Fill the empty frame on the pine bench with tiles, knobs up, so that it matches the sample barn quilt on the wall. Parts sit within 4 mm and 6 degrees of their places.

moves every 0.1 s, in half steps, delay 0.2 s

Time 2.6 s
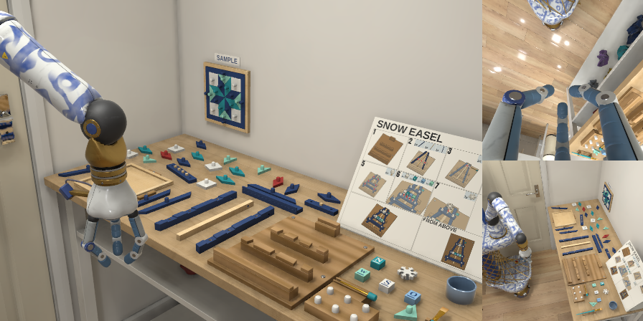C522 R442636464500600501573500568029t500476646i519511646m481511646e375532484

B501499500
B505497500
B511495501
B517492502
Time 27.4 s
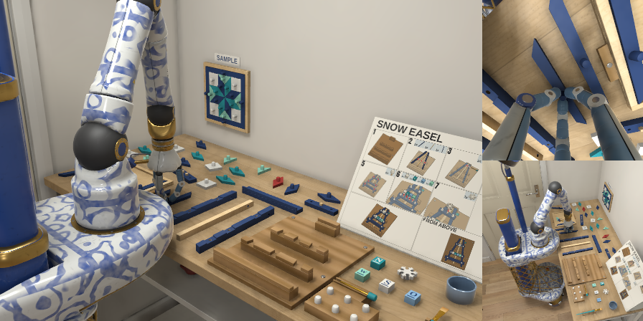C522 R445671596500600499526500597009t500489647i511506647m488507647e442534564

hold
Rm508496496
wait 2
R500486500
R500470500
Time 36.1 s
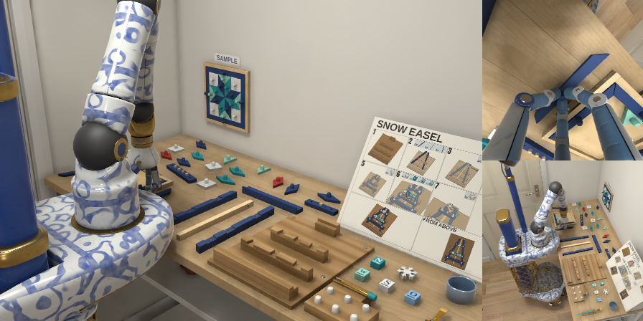C522 R431668599500600500418500557008t500488646i510505646m489506647e442533563

R465434544500498500500
R439446574
R421464597500498500500
R412480604
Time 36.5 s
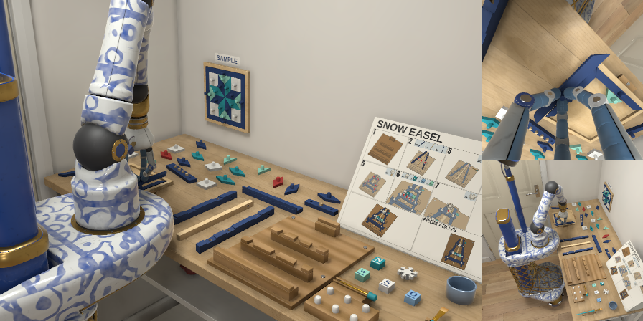C522 R426657605500600500417500556008t500488646i510505647m489506647e440529557

R412496606500498502500
R412508604502498502500
R417522600
R424534589502498500500
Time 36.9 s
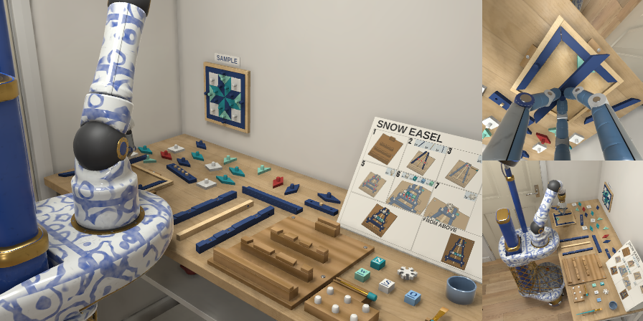C522 R406654629500600499417500555008t500488646i510505647m489506647e434539574

R445548566502498500500
R467554542
R487546519
R498532506
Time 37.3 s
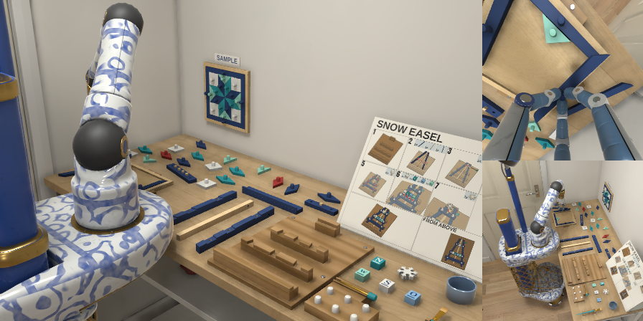C522 R393663643500600499416501554008t500488646i510505647m489506647e427552587

R502516500
hold
hold
hold
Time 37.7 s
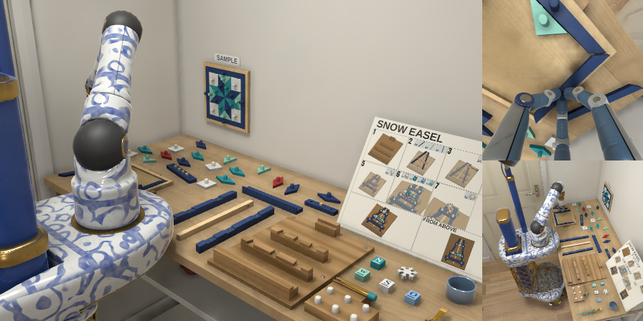C522 R393667644500600500416500554008t500488646i510505647m489506647e426555589

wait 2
R500502500502498502500
R502504500504496504500
R502506498
R502508498
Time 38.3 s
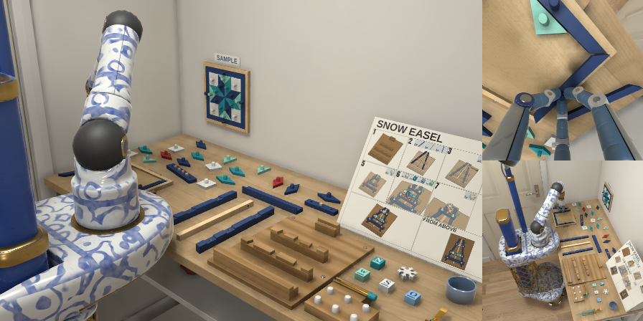C522 R393667644499600502415498553008t500488646i510505647m489506647e427554588

R500510500
R498512502
R498510500
hold
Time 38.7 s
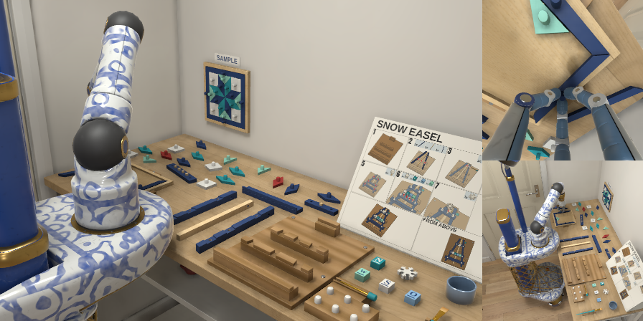C522 R393669644498600502415497553008t500488646i510505647m489506647e427555589

hold
R500502500t500505498i493497497m508497496
Rt500502499i497499499m503499499
Rt500499500i501500500m499500500
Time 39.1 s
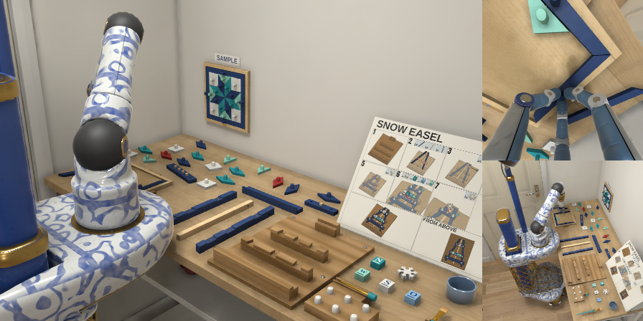C522 R393670644498600502415497553008t500488646i510505647m489506647e427555589

Rt500499500i501501500m499501500
Rt500498500i502501500m498501500
R500500500t500498500i502502500m498502500
R500490500t500495500i506504500m495504500
R498474502t500491500i511507500m490507500
R489452507498506500500i508505500m493505500
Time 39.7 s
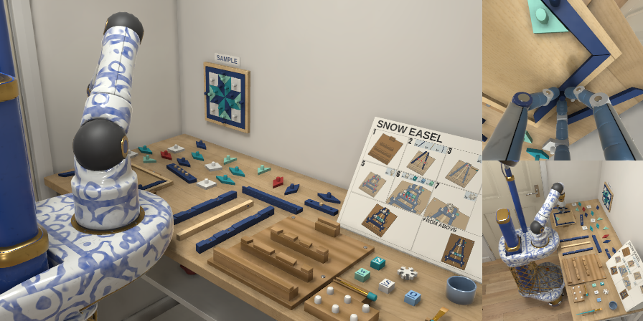C522 R393670644498600502415497553013t500485646i512506646m486507647e427556589

R475440514498514498500
R448450528498526498500
R427474541498536498500
R429500541498534498500
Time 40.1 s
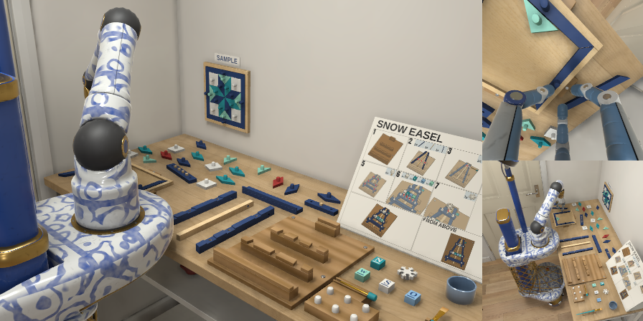C522 R387659647499600501421499561032t500476646i521512646m479512647e423553588

R446516532498528500500m501500500
R467522520500516500500
R485520509500508500500
R496512502
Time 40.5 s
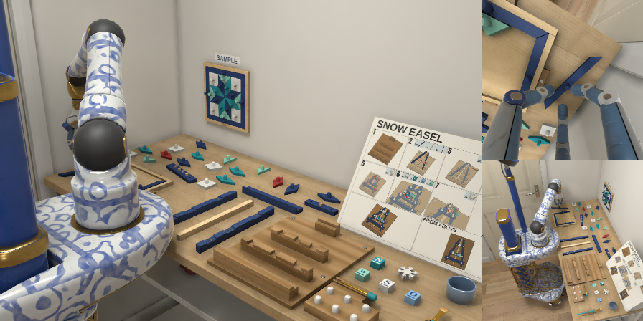C522 R375661654500600499434501576032t500476646i521512646m479512647e413562592

hold
R500500500
hold
R500502500t500502500i498499500m502498500
R500514504t500504500i496498500m504497500
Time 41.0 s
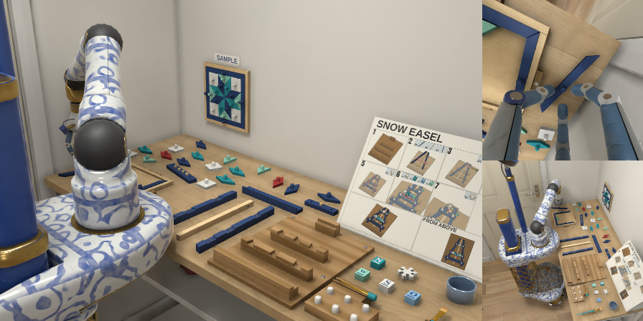C522 R375663654500600499435501576032t500476646i521512646m480512647e412563593

R502528506t500504500i496498500m504497500
R501536508502500502500t500504500i496498500m505497500
R502534504t500504500i496498500m505497500
R502524502t500504500i496498500m505497500
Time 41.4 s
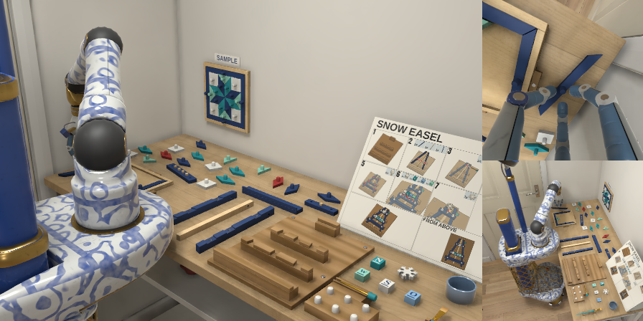C522 R375668656500600500435500576022t500481646i517510646m484509647e412566595

R500516500t500504500i496497500m505497500
Rt500504500i496497500m505497500
Rt500504500i496497500m505497499
Rt500500501i495498500m501500499
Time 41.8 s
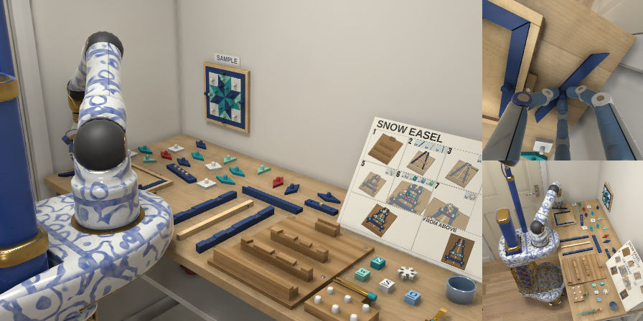C522 R375671656499600500435500576012t500485646i513508647m489506647e412568595

Rt500502499i497498498m504498498
Rt500505497i493496496m508495496
Ri495497496m507496496
hold
Rm506497497
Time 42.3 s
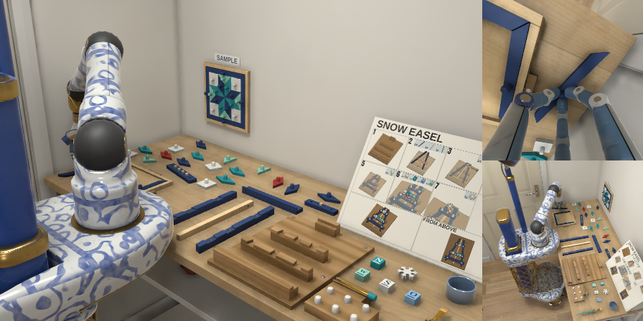C522 R375671656499600500435500576008t500486647i511506647m491505647e412568595

hold
Rm506496497
hold
Ri494497497
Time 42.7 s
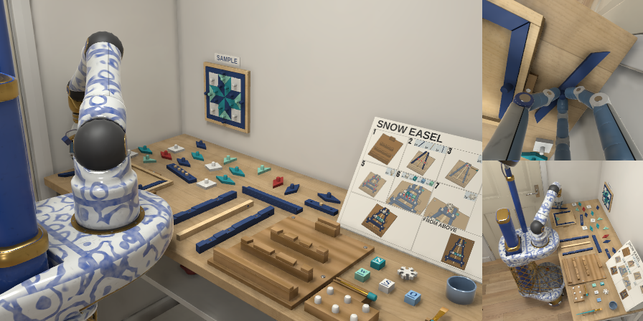C522 R375671656499600500435500576008t500487646i511506646m491505646e412568595

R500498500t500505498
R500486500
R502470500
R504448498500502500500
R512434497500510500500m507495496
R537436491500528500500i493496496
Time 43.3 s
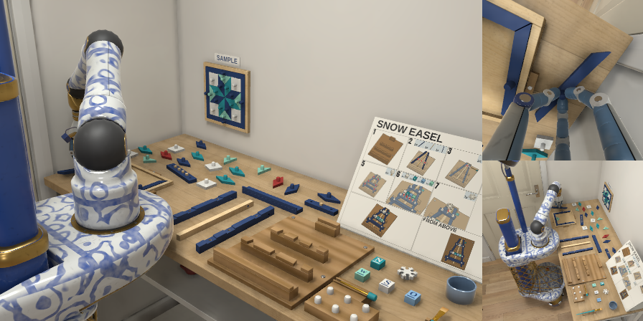C522 R375669656499600500435500576008t500487646i511506646m491505647e412566595

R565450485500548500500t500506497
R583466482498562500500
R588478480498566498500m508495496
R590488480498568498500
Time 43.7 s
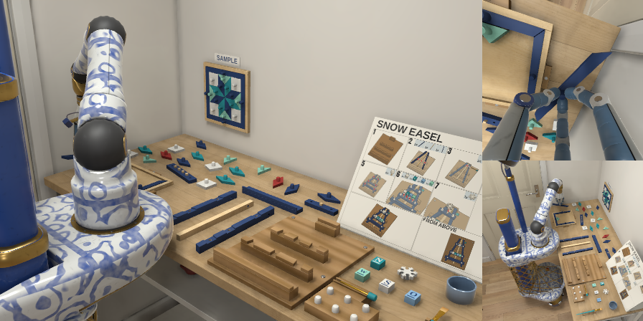C522 R382656654500600501451499587008t500487646i511506646m491505646e416556590

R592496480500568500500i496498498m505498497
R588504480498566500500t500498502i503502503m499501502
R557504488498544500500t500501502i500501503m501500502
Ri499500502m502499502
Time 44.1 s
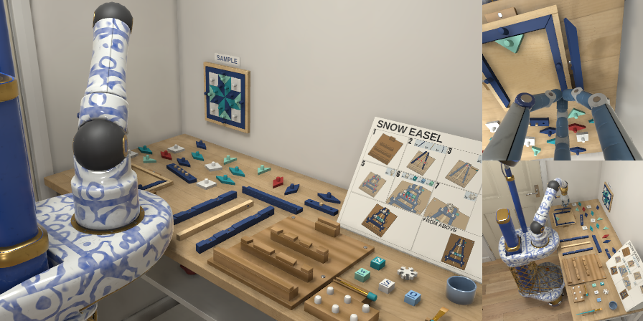C522 R403654650500600501504499600000t500490645i508504644m494502645e424547583

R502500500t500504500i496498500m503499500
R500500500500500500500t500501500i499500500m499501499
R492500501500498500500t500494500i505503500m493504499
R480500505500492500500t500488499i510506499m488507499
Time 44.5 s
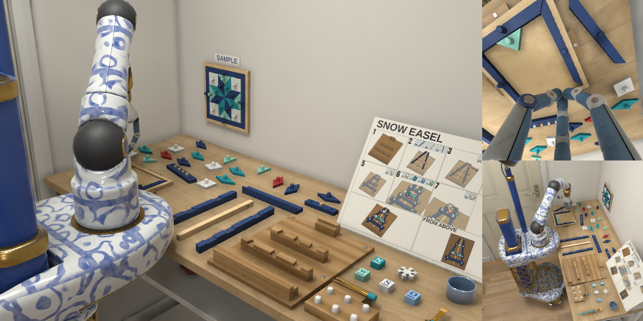C522 R408654649501600500517500598001t500491647i508505647m494503648e425547583

R457502513500484500500t500486500i512507500m487508500
R434506521500476500500t500491500i509505500
R414512528500470500500m495503500
R406518529500466500500
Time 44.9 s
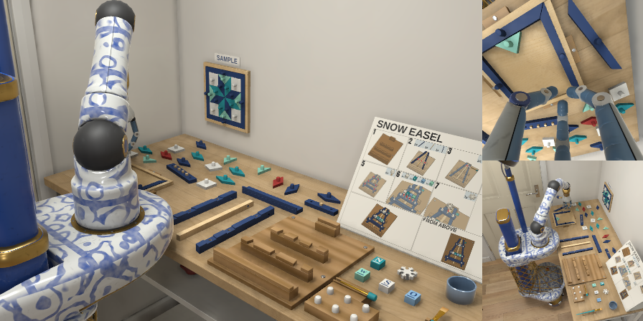C522 R404654650500600500512500599021t500480646i516509646m484509646e423548584

R414522526500470500500
R432526521502476502500
R457526513502486502500
R479522507502492500500
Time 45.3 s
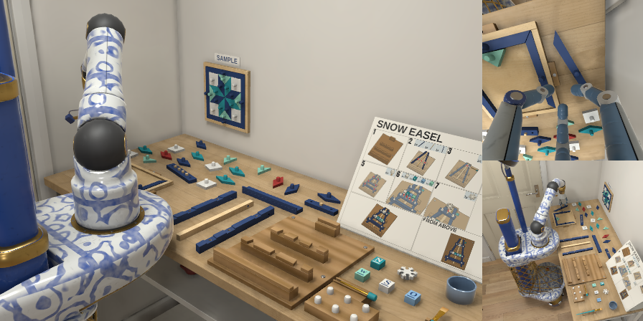C522 R386658656501600499490501599031t500476647i521512647m479512646e415558590

R494514502
hold
R500500500
hold
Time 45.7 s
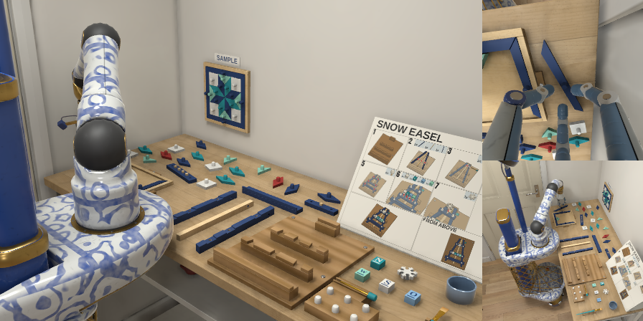C522 R380662657500600500483500598032t500476647i521512647m479512646e411562592

R500500500t500501500i499499500m501499500
R500512500t500505500i496497500m504497500
R500526504500500502500
R500536504t500505500i495498500m504498500
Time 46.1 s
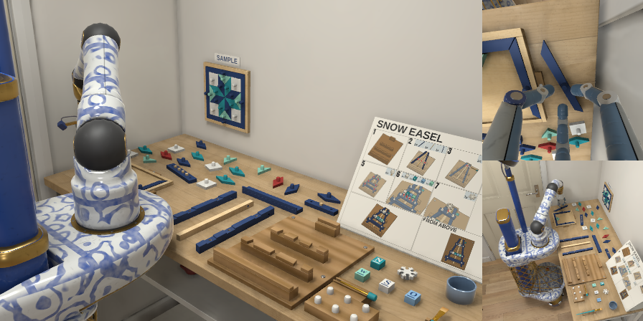C522 R380663658500600500483500598030t500477647i520511647m480512646e411562592

R500536504t500505500i495498500m504498500
R500528502500502500500t500505500i495498500m504498500
R500518500t500505500i495497500m504498500
Rt500505500i495497500m504497500
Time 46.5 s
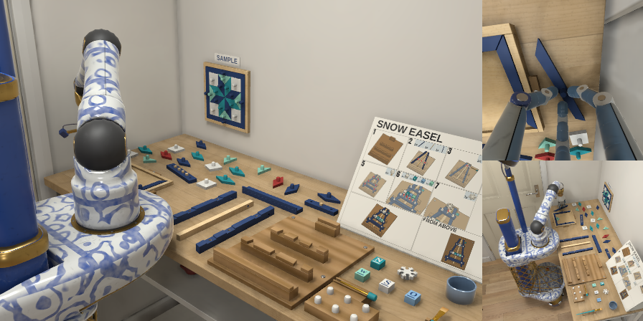C522 R380670658500600500483500599016t500485647i514508647m485509647e411567595

R500502500t500505500i495497500m504497500
Rt500503500i499499500m501500500
Rt500503498i495497497m505498497
Rt500506496i491495494m509495495
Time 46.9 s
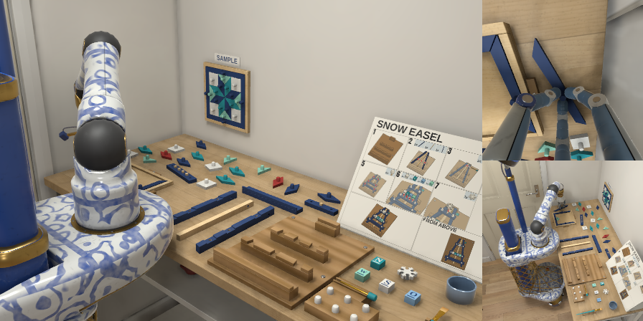C522 R380671658500600500483500599009t500489647i511506648m488507647e411568595

Rt500506496m509495495
hold
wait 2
R500486498
R500468498
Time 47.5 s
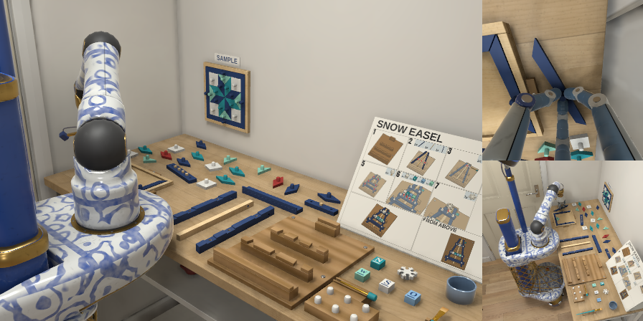C522 R380672658500600500483500599008t500489646i510506646m489507646e411568595

R504446498500506500500
R512432497500514500500
R529440492500534500500
R543456487500554500500
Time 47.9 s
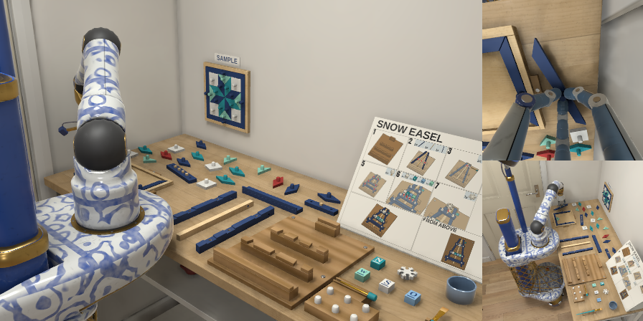C522 R380664658500600500486500599008t500489646i510506646m489507646e412562592

R553472484498566500500
R555482484498570500500
R557488484500572500500
R557492482500572500500
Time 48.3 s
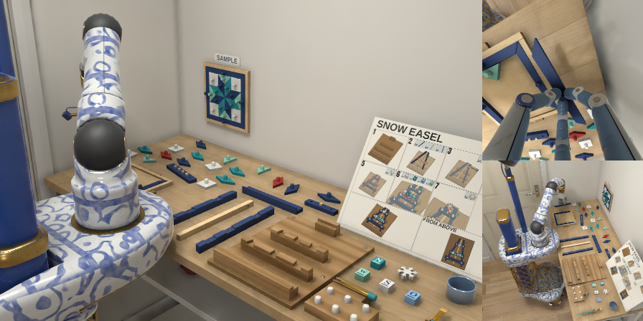C522 R389655656500600500525500597008t500489646i510506646m489507646e415554587

R557494482500572500500
R555498484498570500500
R555502484498570500500
R557504484498570500500
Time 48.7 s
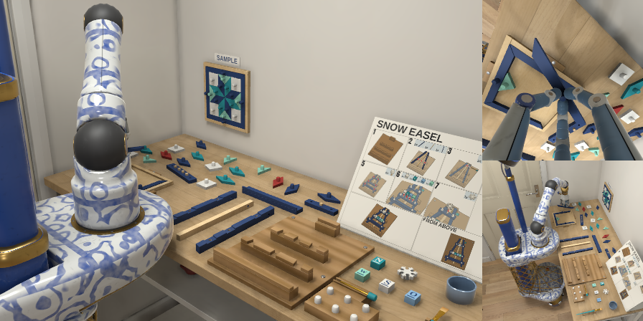C522 R401654652500600501570500571008t500489646i510506646m489507646e417549584

R557508482498572498500
R555512482498570498500
R553518484500568498500
R551526486500562500500
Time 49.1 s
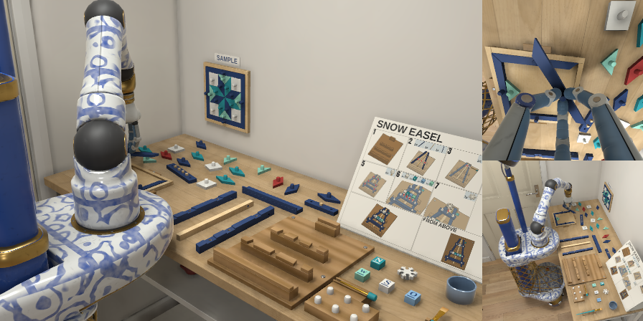C522 R413655649500600499596500527008t500489646i510506646m489507646e418547582

R541536487500550500500
R529544492500536500500
R514540495500518498500
R504530498
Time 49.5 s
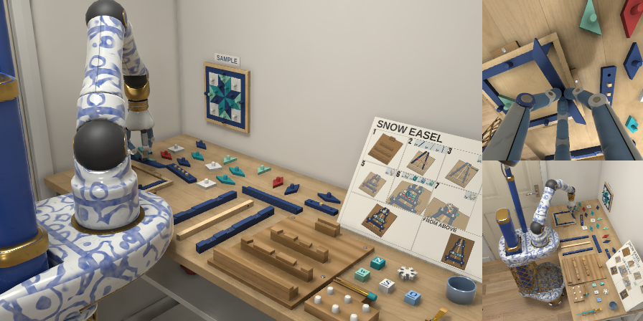C522 R422661646500600499599500486008t500489646i510506646m489507646e419549584

R500514500500500500500
hold
R500500500
hold
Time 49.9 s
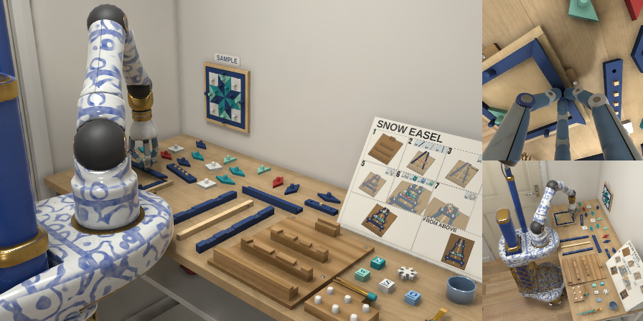C522 R424667646501600499598499481008t500489646i510506646m489507646e419551585

hold
R500500500
R500502500500502502500
R500506500
R500510498
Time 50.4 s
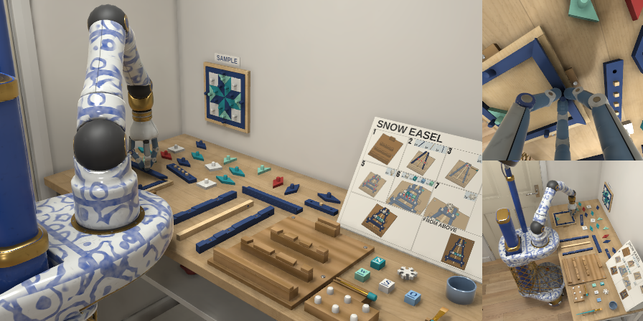C522 R423667646500600499598499481008t500489646i510506646m489507646e419551586

R500512498
R502512500
R502510500
hold
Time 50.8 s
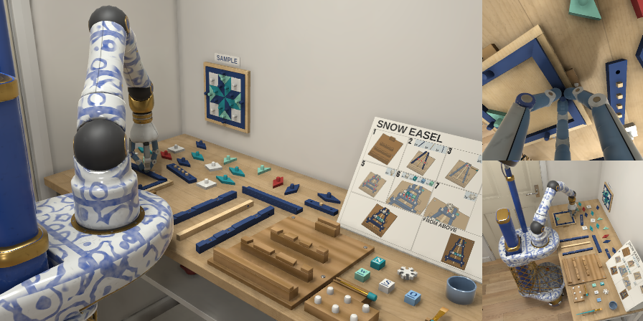C522 R423669646500600499598500480008t500489646i510506646m489506646e419552587

hold
Rt500505498i494497497m506496497
R500502500t500502499i498499499m502498499
Rt500499500i501500500m499500500
Ri501501500m499501500
Rt500498500i501501500m498501500
R500498500t500497500i502501500m498502500
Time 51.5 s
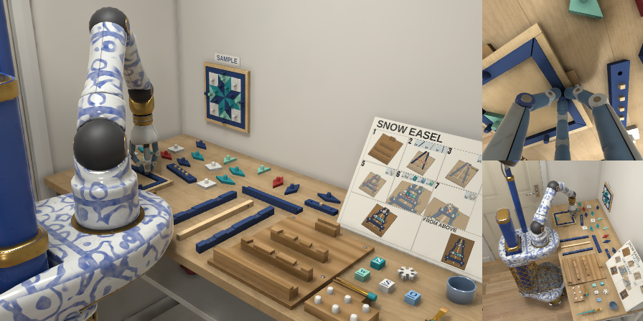C522 R423670646500600499598500480010t500488646i511506647m488507646e419552587

R500486500t500494500i505503500m495503500
R504472502500498500500t500489500i509505500m491505500
R520452507500492500500m494504500
R543438513500484500500t500495500
R578444526500472500500
